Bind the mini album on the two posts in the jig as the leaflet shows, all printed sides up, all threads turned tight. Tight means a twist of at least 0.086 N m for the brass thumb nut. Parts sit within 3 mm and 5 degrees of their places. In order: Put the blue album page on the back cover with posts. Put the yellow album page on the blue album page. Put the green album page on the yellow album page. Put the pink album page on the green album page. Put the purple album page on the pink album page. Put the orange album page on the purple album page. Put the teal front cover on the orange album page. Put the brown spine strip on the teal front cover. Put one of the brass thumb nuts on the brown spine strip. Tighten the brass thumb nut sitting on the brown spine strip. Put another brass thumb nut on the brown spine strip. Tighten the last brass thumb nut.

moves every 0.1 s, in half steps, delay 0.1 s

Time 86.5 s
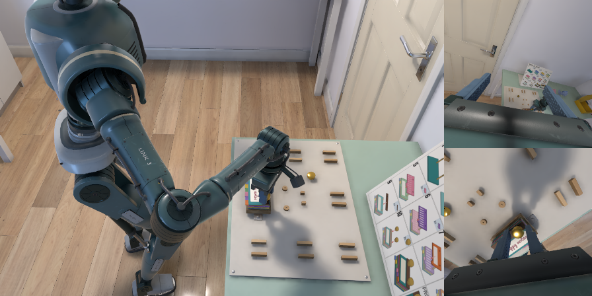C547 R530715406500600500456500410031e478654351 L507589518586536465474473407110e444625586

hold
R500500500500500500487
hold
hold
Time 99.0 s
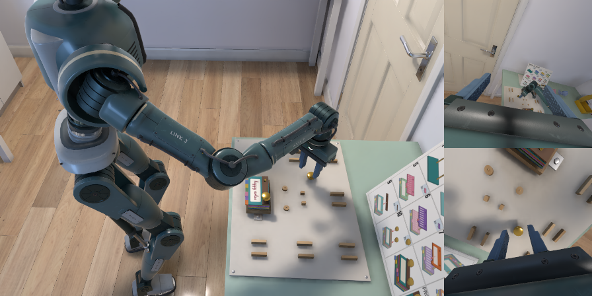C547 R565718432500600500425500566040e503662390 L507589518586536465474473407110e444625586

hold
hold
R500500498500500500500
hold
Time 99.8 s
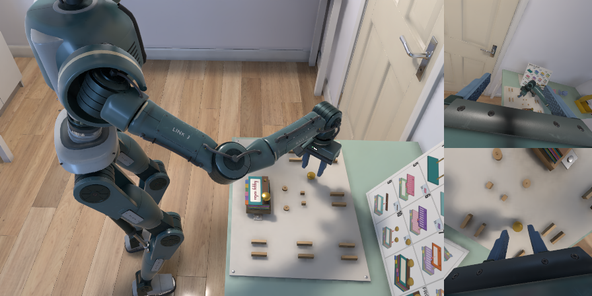C547 R567719432500600500425500566040e503663392 L507589518586536465474473407110e444625586

R500526500500524500500
R500530498500518500500
R500524500500510500500
R500512500
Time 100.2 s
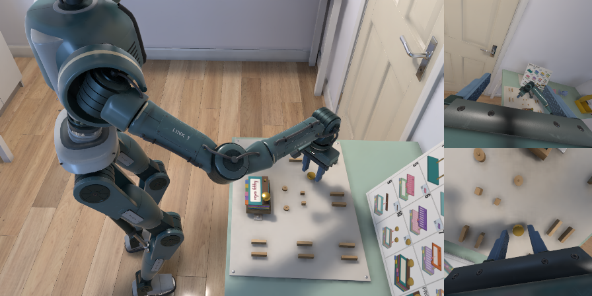C547 R567725432500600500437500577040e503665393 L507589518586536465474473407110e444625586

hold
R500500500
R500500500500500500478
hold
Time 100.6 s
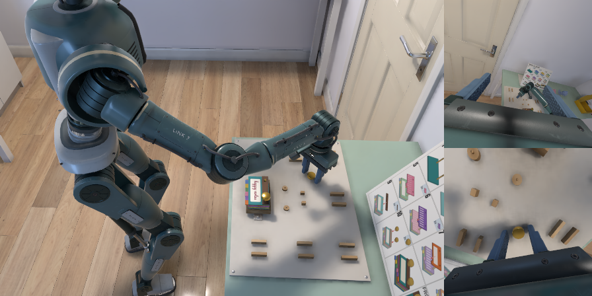C547 R567726432500600500437500578039e503665393 L507589518586536465474473407110e444625586

hold
hold
hold
hold
R500500500500500500494
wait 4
R500486500500480500500
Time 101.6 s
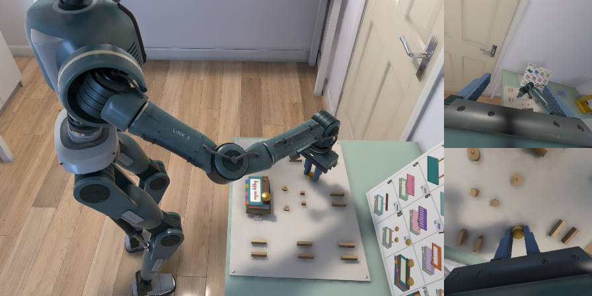C547 R567726432500600500437500578023e503665393 L507589518586536465474473407110e444625586

R498472500500454500500
R491466496500430500500e502478474
R481468493500412498500
R471468491500404498500
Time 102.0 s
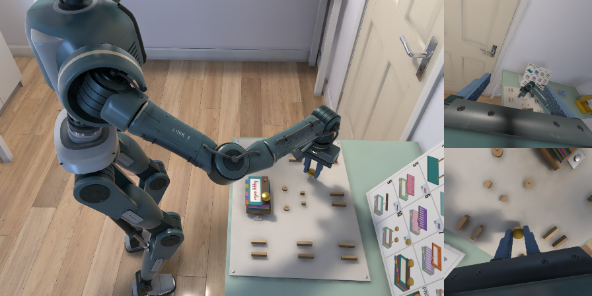C547 R565720431500600500411500546023e503662388 L507589518586536465474473407110e444625586

R460470488500400500500
R452476486500402500500
R446484485500402500500
R443488482500402500500
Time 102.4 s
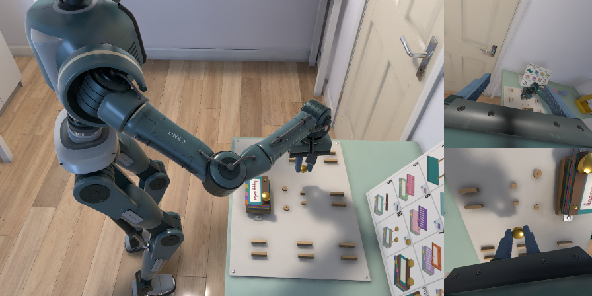C547 R556714429501600500404500473023e499659377 L507589518586536465474473407110e444625586

R441488481502400500500
R442488484500402498500
R444488484500402498500
R450488486500402500500
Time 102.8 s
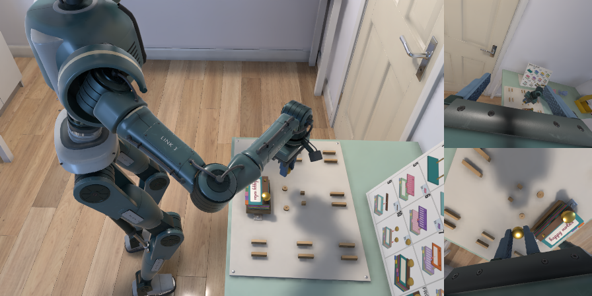C547 R543712425501600500450500414023e494656366 L507589518586536465474473407110e444625586

R456490487500400500500
R462494488500402500500e486476472
R467494490500406500500
R475492492500422498500
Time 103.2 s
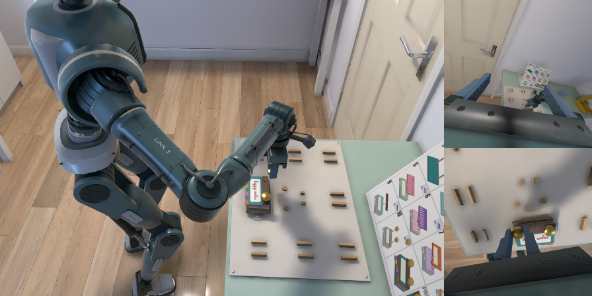C547 R533710422500600500523500403023e491651360 L507589518586536465474473407110e444625586

R479496493500444500500
R486498497500470500500
hold
hold
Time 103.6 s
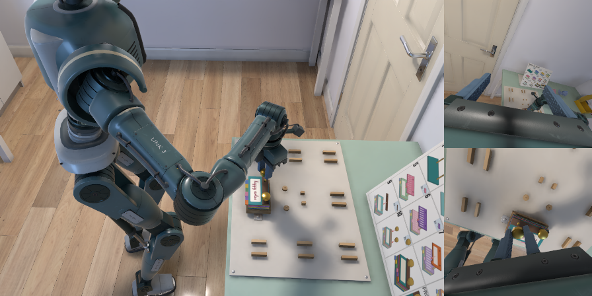C547 R529709421500600500555500417023e489650358 L507589518586536465474473407110e444625586

hold
R506508501
R512516503
R508520502
R502520500
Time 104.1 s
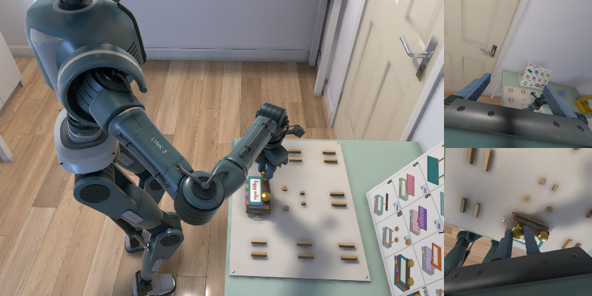C547 R531711422500600500555500416023e490651359 L507589518586536465474473407110e444625586

R500516500
R500512500
R500510500
R500508500
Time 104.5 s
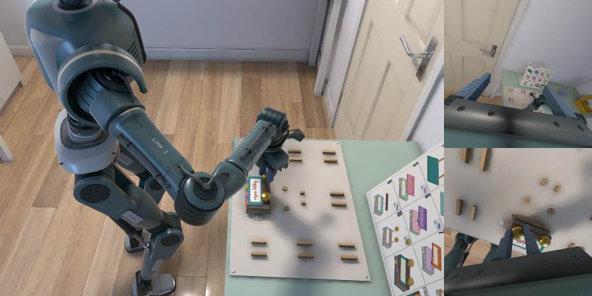C547 R531715422500600500555500416023e489652359 L507589518586536465474473407110e444625586

R500506500
hold
hold
R500502500500544502500
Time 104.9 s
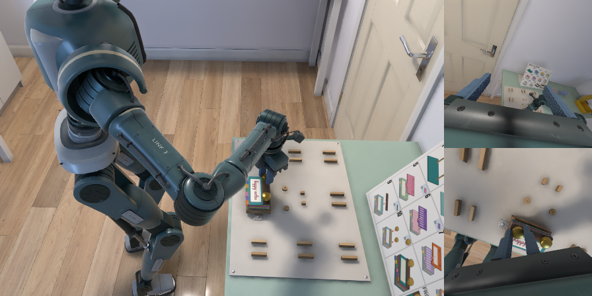C547 R531716422500600500555500416023e489652359 L507589518586536465474473407110e444625586

R500502500500588502500
R500502500500602502500
R500504500500604502500
R500504500500604502500
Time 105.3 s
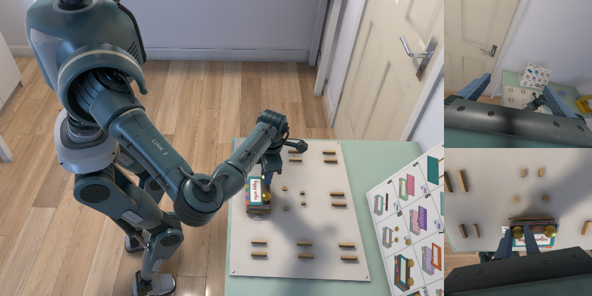C547 R531716421500600500495500400023e489654360 L507589518586536465474473407110e444625586

R500504500500604502500
R500504500500604502500
R500504500500604502500
R500504500500604502500e498506501
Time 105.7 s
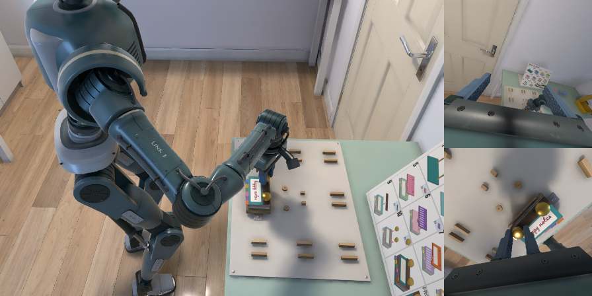C547 R531716421500600500425500434023e488656360 L507589518586536465474473407110e444625586

R500504500500604502500
R500504500501604502500
R500504500501604502500
R500504500500604502500
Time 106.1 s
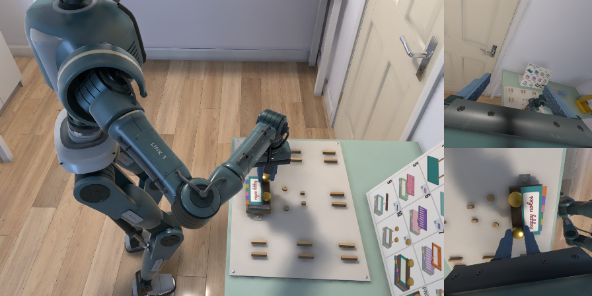C547 R531716421500600500400500508023e487658360 L507589518586536465474473407110e444625586

R500506498500604502500
R499506498500604502500
R499506498500604502500
R499506498500604502500
